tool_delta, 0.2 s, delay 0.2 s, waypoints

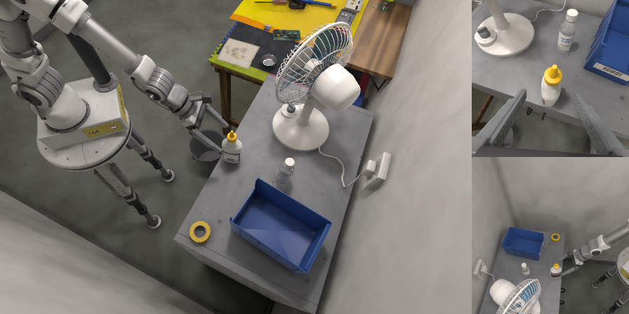R -39 678 411, 60 79 -13, -21 0 -98, 80. Camera 810, 1 89 45, 100 -1 0

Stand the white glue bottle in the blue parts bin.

R500500556500500500500
